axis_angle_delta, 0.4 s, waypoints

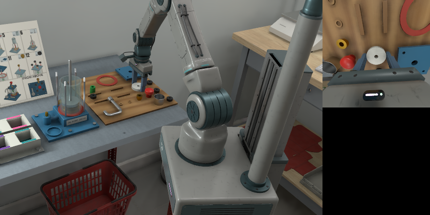R 213 -512 872, 1 0 -100, 47 -88 0, 57. Base. Camera 406 967 1750, -17 -82 -55, -99 13 12

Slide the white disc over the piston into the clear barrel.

position: 0.5 0.4 2.6; rotation: -0.39 0.85 -0.34 0.3; gripper: 5.4
base: 0.0 0.0 0.0
